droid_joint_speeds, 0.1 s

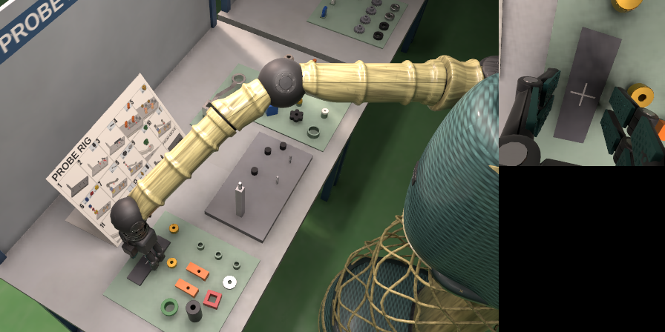R joints 97 -17 49 50 126 64 -23, 827 301 36, -2 0 -100, -98 20 2, 61. Torso joints 748. Base. Camera 401 727 1281, 16 -53 -83, -95 -31 1

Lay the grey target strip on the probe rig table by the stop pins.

[-0.01, 0.01, -0.01, 0.04, -0.03, -0.06, 0.00, 0.45, -0.002, 0.000, 0.000, 0.00]
